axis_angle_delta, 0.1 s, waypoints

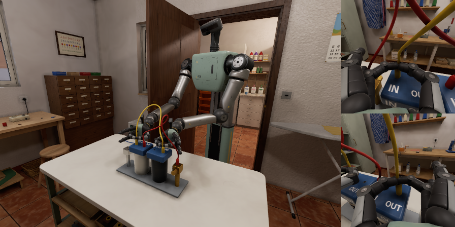R 736 81 205, 72 70 -3, 70 -71 5, 0, tips 0 -9 129, 23 79 145, 0 4 130, -23 79 144. L 670 225 203, 82 57 -4, 57 -82 -5, 0, tips 0 9 131, 23 -78 145, 0 -6 133, -23 -81 143. Base. Camera 1045 752 521, -60 -76 -25, -79 62 2

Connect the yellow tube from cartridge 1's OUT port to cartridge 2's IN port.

right position: 0.0 0.1 0.3; rotation: 0.04 1.00 -0.06 0.5; gripper: 1.0; thumb: 0.0 -1.1 0.0; index: 0.0 1.8 -1.2; middle: 0.0 1.4 0.0; ring: 0.0 1.5 -0.8
left position: 0.1 0.0 0.0; rotation: -0.86 -0.42 0.28 0.2; gripper: 0.6; thumb: 0.0 1.0 -0.2; index: 0.0 -1.9 -1.1; middle: 0.0 -1.1 -0.3; ring: 0.0 -1.7 -1.1
base: 0.0 0.1 0.0
